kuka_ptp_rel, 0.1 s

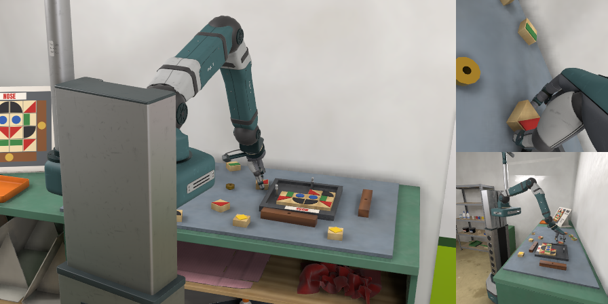R joints -5 63 94 -18 -28, 672 53 30, 14 -27 -95, 89 46 0, 21, tips 15 21 124, 15 72 125, 6 43 67. Torso joints 760. Base. Camera -1081 -833 821, 82 47 -33, 51 -86 2

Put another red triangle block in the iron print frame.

PTP_REL {A1 0.04, A2 -0.98, A3 0.62, A4 0.35, A5 -0.03}
GRIP(6.5)
SET_thumb({thumb_x 0.4, thumb_y 1.4, thumb_z -0.1})
SET_index({index_x 0.7, index_y -1.8, index_z 0.0})
